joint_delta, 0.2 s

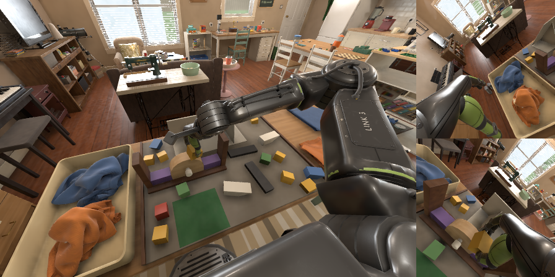R joints 109 40 -107 127 62 -70 83, 434 -91 994, -1 0 -100, 98 19 -1, 40, tips 15 18 124, 24 73 125, 7 72 125, -10 43 56, -22 42 51. L joints -12 85 69 120 97 -109 27, 296 415 1195, 0 0 -100, -100 0 0, 96, tips 15 12 123, 23 -106 124, 6 -106 125, -10 -40 66, -21 -39 60. Torso joints 407. Base. Head -20 45. Camera 98 -26 1385, 66 -24 -71, -34 -94 0

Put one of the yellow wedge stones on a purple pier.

R469374504415484477580486t501518497i499491498m500491498r500500500l500500500 L500501500499502500501500t500500500i499500500m500500500r500500500l500500500 T499 B500500500
